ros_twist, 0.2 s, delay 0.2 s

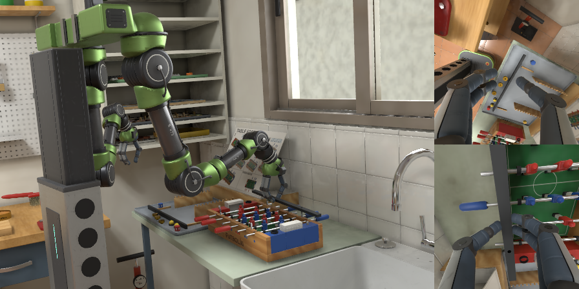R 589 -209 128, -1 -1 -100, -98 18 1, 13, tips 0 -16 144, 12 14 146, -12 14 146. L 335 441 251, 0 0 -100, 98 20 0, 32, tips 0 25 145, 12 -24 147, -12 -24 147. Base. Camera -653 -1521 589, 60 79 -13, 79 -61 -7

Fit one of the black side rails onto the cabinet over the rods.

right_twist: {linear: {x: 0.002, y: -0.001, z: -0.013}, angular: {x: 0.00, y: 0.00, z: 0.00}}
right_gripper: {position: 0.000}
right_thumb: {thumb_x: 0.000, thumb_y: 0.000, thumb_z: 0.000}
right_index: {index_x: 0.000, index_y: 0.000, index_z: 0.000}
right_middle: {middle_x: 0.000, middle_y: 0.000, middle_z: 0.000}
left_twist: {linear: {x: 0.000, y: 0.000, z: 0.000}, angular: {x: 0.00, y: 0.00, z: 0.00}}
left_gripper: {position: 0.031}
left_thumb: {thumb_x: 0.000, thumb_y: 0.000, thumb_z: 0.000}
left_index: {index_x: 0.000, index_y: 0.000, index_z: 0.000}
left_middle: {middle_x: 0.000, middle_y: 0.000, middle_z: 0.000}
cmd_vel: {linear: {x: 0.000, y: 0.000}, angular: {z: 0.00}}
